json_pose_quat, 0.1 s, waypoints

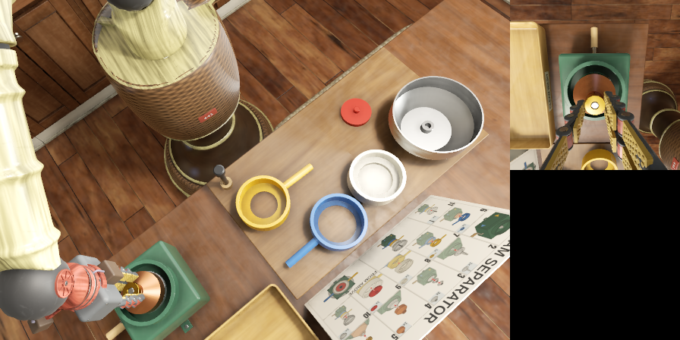R 570 -353 216, -1 1 -100, -99 -13 0, 30. Camera 764 -96 939, -34 10 -94, 54 83 -11
{"arm": {"position": [0.570, -0.353, 0.216], "rotation": [0.001, -0.751, 0.660, 0.004], "gripper": 0.030}}

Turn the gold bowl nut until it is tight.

{"arm": {"position": [0.572, -0.354, 0.216], "rotation": [-0.003, -0.470, 0.882, 0.006], "gripper": 0.020}}
